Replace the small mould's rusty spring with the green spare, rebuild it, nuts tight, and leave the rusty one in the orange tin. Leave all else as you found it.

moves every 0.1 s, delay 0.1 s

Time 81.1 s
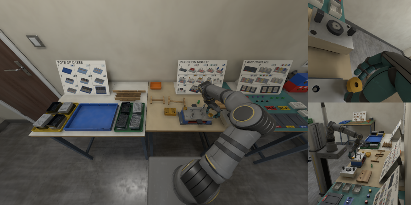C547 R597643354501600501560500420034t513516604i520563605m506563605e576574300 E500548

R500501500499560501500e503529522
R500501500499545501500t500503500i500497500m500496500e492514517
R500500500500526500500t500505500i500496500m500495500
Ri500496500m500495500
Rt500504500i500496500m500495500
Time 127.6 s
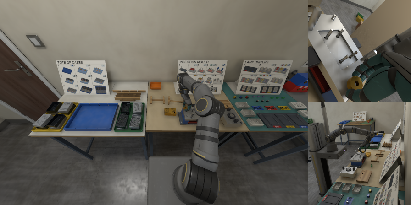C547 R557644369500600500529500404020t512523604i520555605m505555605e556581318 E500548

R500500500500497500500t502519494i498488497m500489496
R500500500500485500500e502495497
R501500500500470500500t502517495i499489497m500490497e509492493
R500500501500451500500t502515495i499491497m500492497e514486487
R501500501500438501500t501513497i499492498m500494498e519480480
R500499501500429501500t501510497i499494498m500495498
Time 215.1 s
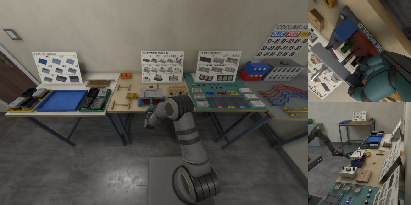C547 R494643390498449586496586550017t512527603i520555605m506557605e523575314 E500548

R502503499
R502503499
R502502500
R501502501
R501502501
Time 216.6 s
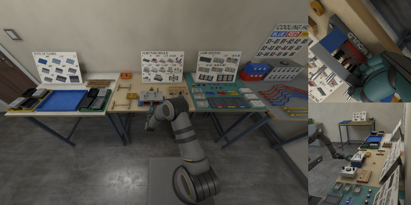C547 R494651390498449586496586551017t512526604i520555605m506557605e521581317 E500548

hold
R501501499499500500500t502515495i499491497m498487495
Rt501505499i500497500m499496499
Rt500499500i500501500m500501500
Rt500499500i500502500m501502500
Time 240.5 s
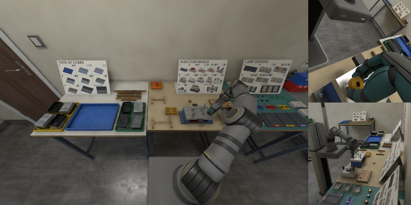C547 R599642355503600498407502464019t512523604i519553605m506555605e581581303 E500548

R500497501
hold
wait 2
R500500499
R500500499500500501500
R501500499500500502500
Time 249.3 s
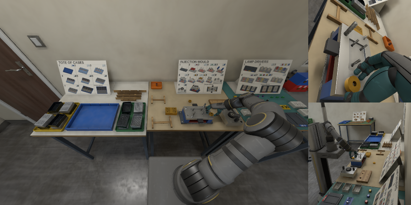C547 R598643356501600501406500534034t513516604i520563605m505563606e582570289 E500548

R501502499498428500500
R500502500498438500500
R500501500498451499500t500502500i500498500m500497500
R500501499498469499500t500505500i500495500m500494500
Ri500495500
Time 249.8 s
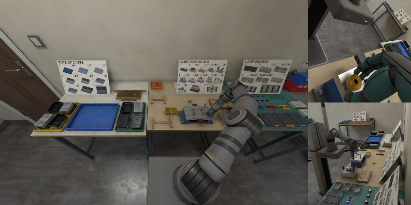C547 R599644356500600501413500451031t513517604i520561605m505560606e582586304 E500548

Rt500504500i500495500m500494500
R500500500t500504500i500495500m500499500
Rt500501500i500499500m500499499
Rt500504499i499497499m500497498
Rt501510497i499494498m500493497
Rt501518494i499490497m500490496
Ri499490497m500490496
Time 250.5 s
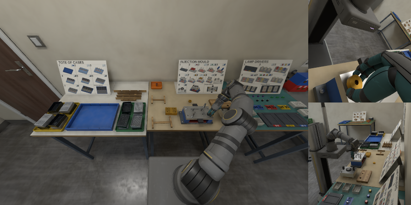C547 R599644356500600500415500447020t513524604i520557605m505556605e582586305 E500548

R500499500500501500500t501517494i499489497m500490496
R500499500500511500500m499490497
R500499500500524500500
R500499499500544500500
R500499499501559500500
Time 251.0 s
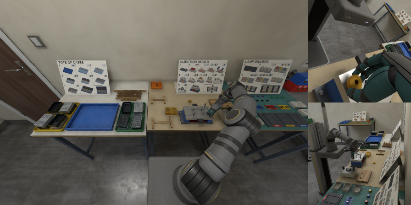C547 R599644356500600500405500470019t512524603i521556605m505555605e583583301 E500548

R500499499501569500500
R499499500500573500500
R499499500500574500500t504517495
R499499500500575500500
R499499500501574500500
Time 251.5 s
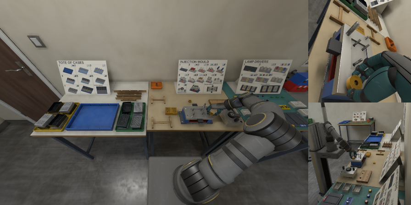C547 R599644356501600499428501570019t512523604i521555605m504553605e578563283 E500548

R499500500501574500500i498492498m501494498
R499500500500569500500
R498500500500565500500t504517495i498493498m500495498
R498500500500556500500t504515495i498493498
R498500501500545499500t504514496i498493498
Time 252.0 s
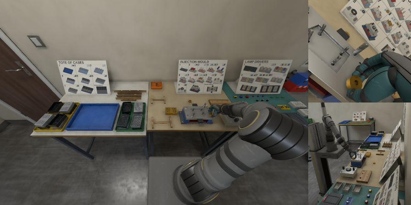C547 R599644355500600499523501597019t512523604i520556605m505554605e559551278 E500548

R498500502500535499500t504515496
R498500502500530500500t504517495i498491497m500493497
R498500502500528500500t504518494m500492497e470500517
R498501502500530500500
R499501502499535499500e465506523
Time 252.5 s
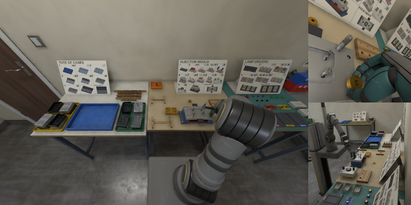C547 R598644355499600500567501574019t512524604i520556605m504554605e546550284 E500548

R499500502499539498500
R500499503499543498500
R500499503499552498500
R500499503499563498500
R500499503499571498500
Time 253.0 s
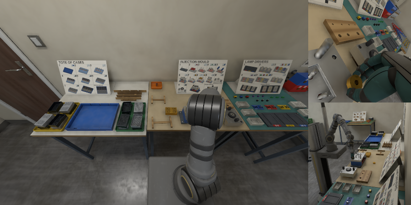C547 R599644355499600500599501512019t513524604i519556605m504554605e530557298 E500548

R500499504499573499500
R501499503499573499500
R501500503499573500500
R501500503499574500500
R501500502499572500500
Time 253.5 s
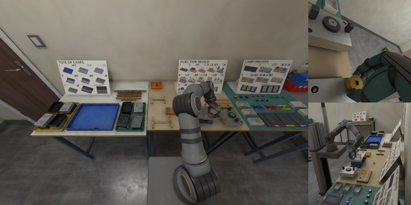C547 R599644356500600501554501416019t511524604i519556605m504555605e534577318 E500548

R501500502499562500500
R501500501499548500500
R501500501499530501500
hold
hold
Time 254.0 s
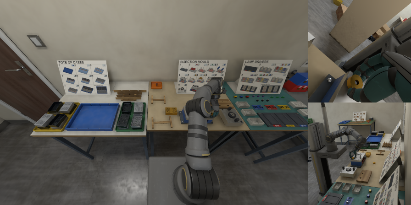C547 R599644356500600500490500401019t512525604i519557605m504555605e549588322 E500548

hold
R501500501500487500500t503513496i499492498m501492497
R501500501500473500500t501505499i500497499m500497499
R500500501500453500500t500499500i500501500m500501500
R501500501500438500500t500499500i500501500
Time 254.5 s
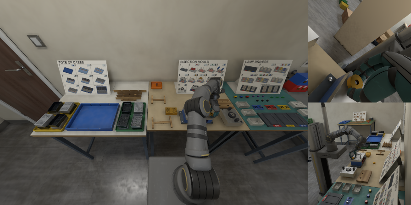C547 R599644356500600501515501401021t512524604i520558605m504556605e543584322 E500548

R500500501499429499500t500498500i500502500m500502500
R500499501499425499500t500498500i500502500m500502500
R499499500499424499500t501495500i500505500m500505500
R499499500499424499500t501494500i500503500m501505499
R499500499499425499500t501493500
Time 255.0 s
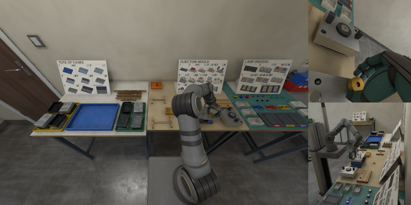C547 R599644356500600501595501467031t512519604i520562605m504561605e527565307 E500548

R498500500499427499500t500496500m501501500
R498500500499436499500t500499500
R499500500499446500500
R499500500499454500500
R500499500500459500500t500501501
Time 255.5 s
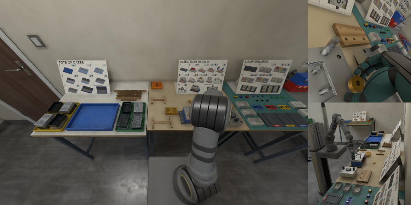C547 R598645356499600499583501555035t513515604i520563605m505562605e539552289 E500548

R500498500500464499500
R501498500500469499500
R501498501500471499500e529499482
R500498501500472500500
R500498502500470501500
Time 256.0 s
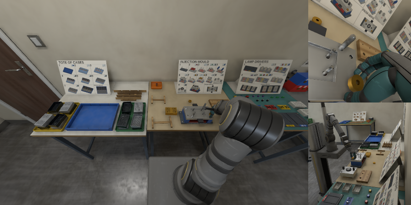C547 R599644355501600499549500587034t513516605i520563605m505562605e553550280 E500548

R500499501500461501500e534507487
R500499502501451501500
R500498502501440501500
R501498502501433501500
R501499501501428501500
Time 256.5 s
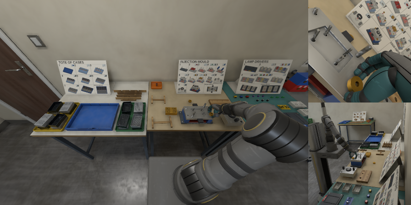C547 R598644356501600499477501597034t513516605i520563605m505562605e570555277 E500548

R501500500500426501500
R501501499499425501500
R501502499499425500500
R501502499499426500500
R501502499498426500500
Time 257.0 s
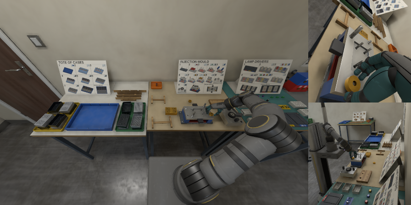C547 R599643356500600502402500521034t513516605i520563605m505562605e585574289 E500548

R500502500498433499500
R500502500498444499500
R500501500498462499500t500506500i500496500m500495500
R500500499498480499500
R500500499498492499500t500506500m500495500
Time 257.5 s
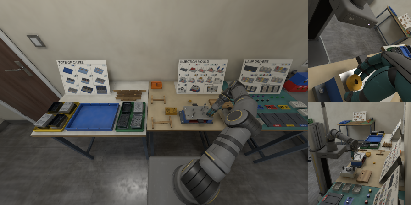C547 R599644356500600501414500449027t513520605i520560605m505559605e583587304 E500548

Rt500504500i500496500m500495500
R500500500t500503499i500499500m500499499
Rt501508497i500497499m500496498
Rt501513496i499495499m500494498
Rm500494498
R500500500500507500500i499494499m500494498
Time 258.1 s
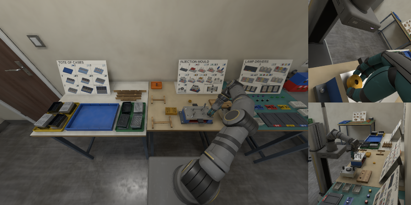C547 R599644356500600500415500447021t513525604i519558605m505557605e583587304 E500548

R500500500500519500500t501512497i500493499m500493498
R500500500500536500500
R500500499500553500500
R500500499500566500500t502513496i499493498
R499499499500572500500t502516495i498493498m500493498
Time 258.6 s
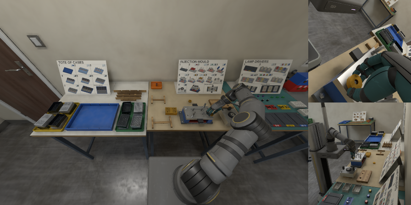C547 R599644356501600500400501501019t512524604i520557605m505555605e586578294 E500548

R499499500500574500500t503518494i498492497m500493497
R498499500501574500500t503519494m500492497
R498500500501575500500i499492498m500493497
R498500500501575500500
R498500501500572500500
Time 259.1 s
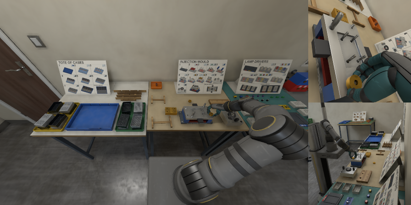C547 R599644356501600500458500591019t512524604i520556605m505554604e574558278 E500548

R498500501500567500500
R498501501500560500500
R498500501500549500500
R498500502500538499500t506519494i499493498
R499500502500531499500
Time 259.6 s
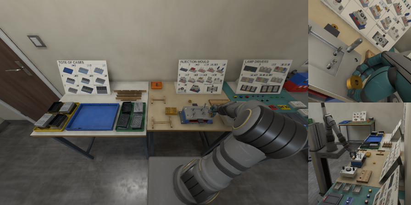C547 R599644355500600499541501591019t511524604i520556605m505555605e556550279 E500548

R499500502501529499500
R499500502501528499500e471500517
R498501503500531500500
R499501503499536499500e467507524
R499500503499541499500
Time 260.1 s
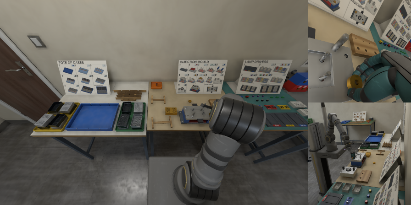C547 R598644355498600500577501563019t511525604i520557605m505555605e542551287 E500548

R500500503500547498500
R500499503500557498500t506519493
R501499504500566498500
R501499504499572498500
R501500504500574499500
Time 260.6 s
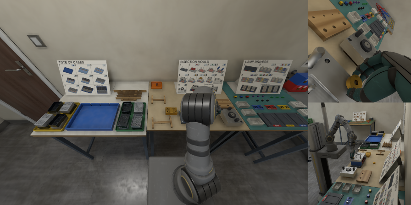C547 R599644355500600500598500481019t512524604i520556605m505555605e530561303 E500548

R501500503500574499500
R501500503500574500500
R502500503499574500500
R502500502499569500500t507519493i498491497
R502500501499557500500
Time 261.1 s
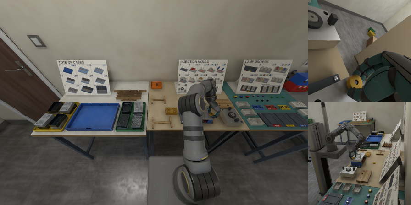C547 R599644356501600500526500404019t512525604i520557605m505556605e541581320 E500548

R502500501500541501500
R502500500500523501500
hold
R502499500
hold
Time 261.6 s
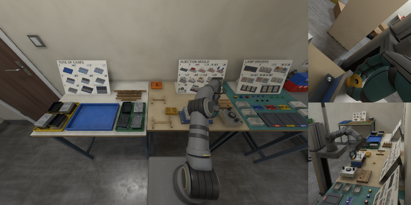C547 R599644356500600500490500401019t514525604i519558605m505556605e550587322 E500548

Rt505517494
R502500500500495500500t503511497i499494498m500495498
R502500500500484500500t500502500i500499500m500499500
R502500500500468500500t500499500i500501500m500501500
R502499500500450499500t500499500i500501500m500502500
R501500500500435499500t501498500i500502500m500502500
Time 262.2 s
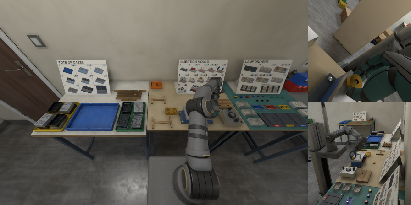C547 R599644356500600500521500402023t513523604i519560605m505558605e543582321 E500548

R500499500499428499500t501498500i500503500m500502500
R499499500499425500500t500494500i500504500m501504500
R499499500499425500500t499492500
R499499499499425500500t499492500i501500500
R499500499500426500500t499496500m500501500
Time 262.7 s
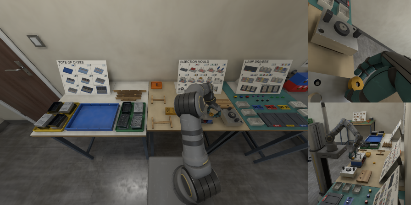C547 R599644356500600500593500464033t513517604i519563605m506562605e529563305 E500548

R499500500500430500500t499500500i501499500
R499500500500439500500
R499500500500449500500
R499500500500455500500t500501500
R500499500501461500500
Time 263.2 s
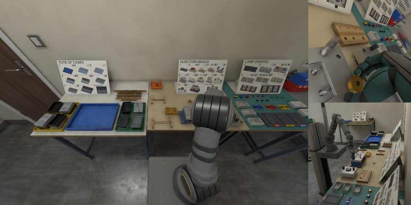C547 R598645356499600499584501554034t512516604i520562605m505563605e541551288 E500548

R502497500501466500500
R502497500501471500500e531497480
R501498501501472500500
R500499502501473500500
R501499501500468500500e531505486
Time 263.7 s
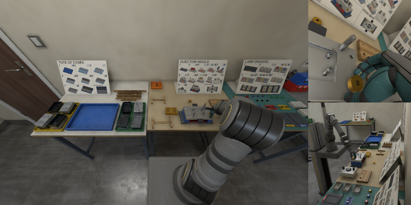C547 R598645355501600499548500587034t512516604i520562605m505563605e555550279 E500548

R501498501500459501500
R501498502501449501500
R501498502501439502500
R501498501501432501500
R501499500500428501500
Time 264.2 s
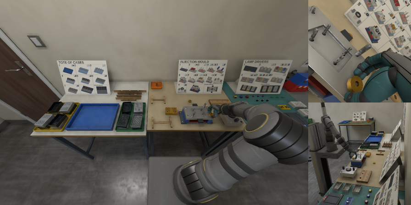C547 R598644356501600499480501598034t512516604i520562605m505563605e572557276 E500548

R501500500500427501500
R501501499499426501500
R501501499499426500500
R502501499499426500500
R501501500498427500500
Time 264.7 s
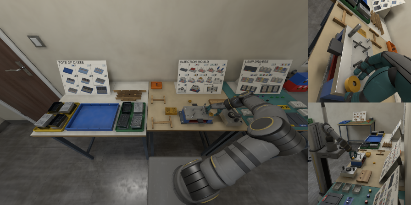C547 R599644356501600501403500526034t512516604i520562605m505563605e587576290 E500548

R501502500498436500500
R500501500498449499500t500501500m500498500
R500501499498468499500t500504500i500496500m500495500
R499500499498484499500
Rt500504500m500495500
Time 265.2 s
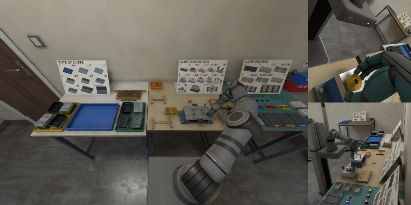C547 R599644356500600501414500449030t513518604i520561605m505560605e584588303 E500548

Rt500504500i500496500m500495500
hold
Rt500504500i500496500m500500499
Rt500504499i499499500m500497499
Rt501512497i499495499m500493497
Rt501515495i498493498m499490497
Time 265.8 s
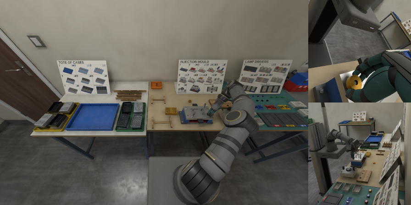C547 R599644356500600500415500447021t513523604i520557605m506557605e583588304 E500548

R501500500500501500500
R501500500500510500500t501515496i499491498m499490497
R500500500500523500500t501515496
R500499500500542500500t502517495i499490498m500489496
R500500500500558500500
R500500500501569500500t502518494i498491497m500489496
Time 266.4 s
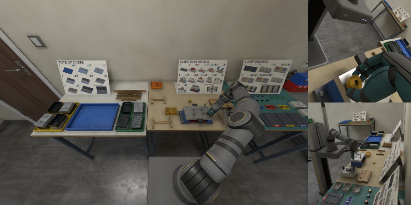C547 R599644356500600500403500477020t513523604i520556605m505556605e586582296 E500548

R500499500501573500500t501518494
R499499500500574500500
R499500501500575500500
R499500501500575500500
R499500501501574500500
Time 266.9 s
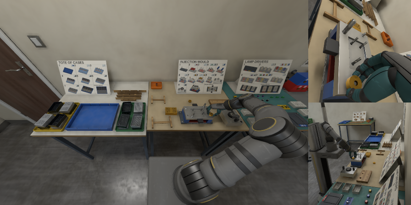C547 R598644356501600499435501576020t513522604i520555605m505554605e578561278 E500548

R499500500501569500500
R500501500500563500500t502521494i499494499m500492497
R500501500500556500500
R500500501500545499500
R499500502500536499500t502518494m499490496
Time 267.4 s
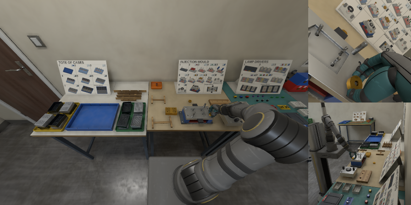C547 R599644355500600499528501596020t512523604i520556605m506556605e558550278 E500548

R499501502500529500500t502516495
R499501502500527500500t502515495i499493498m500491497e471499516
R500501502500528500500i499494498
R500501502499532499500e469504521
R500500502499537499500
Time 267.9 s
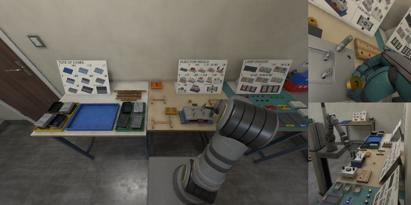C547 R598644356499600501568500573020t511523604i520555605m506556605e545550285 E500548

R500500502498541498500t503518494i499493498m499490496
R500500502499549498500i499492498m499489496
R501500502499559498500
R501499502499568498500t504518494
R501499502498572499500
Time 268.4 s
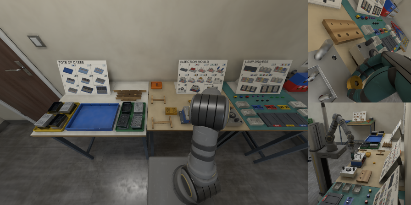C547 R599644356499600501600501509020t511523604i520555605m505555605e532558299 E500548

R500500502498573499500
R500500502499573500500
R500500502499574500500t504518495i499494498m500491497
R500500502499574500500
R500500502499567500500t504516495i499495498
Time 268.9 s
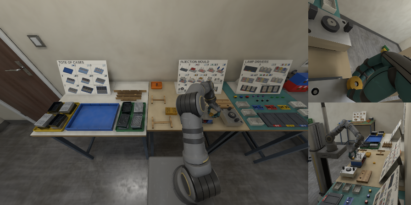C547 R599644356501600501542501409020t511523604i520555605m505556606e538578318 E500548

R500500502499554501500
R500500501499536501500t504514496
R500500501499519501500t503516495i499491498m499488496
Rt503517494m499488495
hold
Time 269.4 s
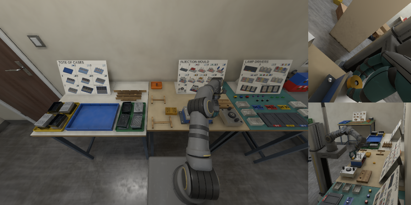C547 R599644356501600500490500401020t512524604i520556605m505556606e550587322 E500548

hold
R500500501499487500500t502513496i499493498m500491497
R500499501499473500500t500504499i500498499m500497499
R500499502500453500500t500499500i500501500m500501500
R500499501500438500500t499499500i500502500m500502500
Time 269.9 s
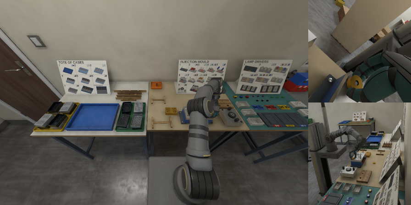C547 R599644356500600500507500400021t513523604i520557605m504557606e544583321 E500548

R500499501499428500500t500498500i500502500m500502500
R499499500498425499500t500498500i500503500m500502500
R499499500498424499500t500495500i500505500m500505500e476451456
R498499500499424499500t500494500i500504500m501504499
R498500500499424500500
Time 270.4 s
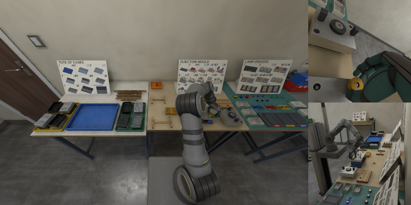C547 R599644356500600501590500457030t513519604i520561605m504562606e531563305 E500548

R498500500499426499500
R498500500499435499500
R499500500499445499500
R499500500499452500500
R501499500500458500500
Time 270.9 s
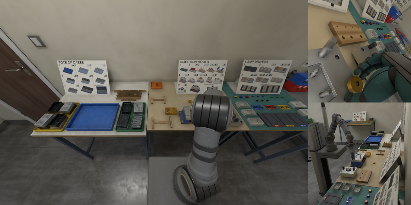C547 R598645356499600500586501551035t513515604i520563605m505563605e541551289 E500548

R501498500500464499500
R501498501500469499500e530498480
R500499501500471499500
R500499501500471500500e528502485
R501499501500468500500
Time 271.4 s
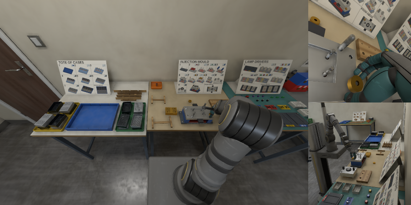C547 R599645355500600499551500586035t513515604i520563605m505563605e554550279 E500548

R500499502500459501500
R501499502501451501500
R501498502501441501500e546520494
R501498502501434501500
R500499501500428501500
